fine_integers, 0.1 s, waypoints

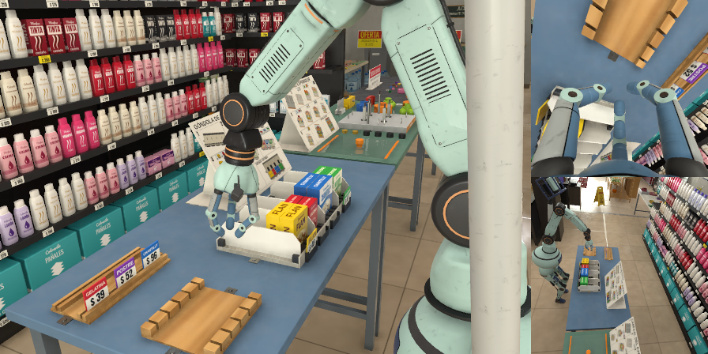R 427 51 141, 14 10 -98, 98 10 15, 26, tips 0 -21 147, 18 10 147, -18 10 147. Base. Camera -91 718 565, 50 -79 -35, -85 -53 -3
42686,5074,14103,20670,22927,2607,2553,0,-2056,14668,1793,1037,14712,-1823,1049,14697,0,0,0

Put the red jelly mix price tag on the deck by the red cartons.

46918,9926,13246,20712,22968,2332,2591,0,-2065,14667,1802,1043,14709,-1806,1050,14699,52,-26,0
